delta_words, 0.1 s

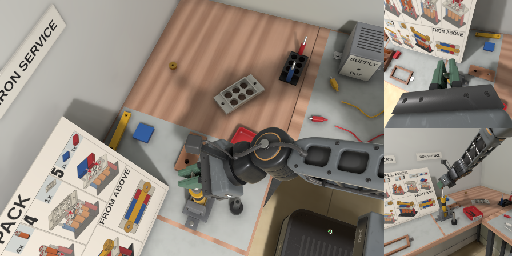R -54 596 162, -82 57 -4, -5 0 100, 10. Camera 828, -7 91 41, 100 8 0

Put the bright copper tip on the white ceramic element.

R down 5 tipaway 0 close 9
